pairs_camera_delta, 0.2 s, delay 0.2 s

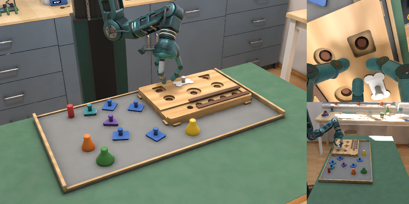R 50 -93 1366, 3 86 51, 39 -47 79, 29, tips 0 -23 152, 20 11 152, -20 11 152. Base. Camera 699, -2 -86 -50

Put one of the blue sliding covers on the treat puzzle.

position x=-81 y=+43 z=-46 rotation rx=-0.2 ry=+12.7 rz=+8.0 grip=-1 thumb thumb_x=+0 thumb_y=+1 thumb_z=+0 index index_x=+0 index_y=+0 index_z=+0 middle middle_x=+0 middle_y=+0 middle_z=+0 | base forward=+0 left=+0 turn_left=+0.0
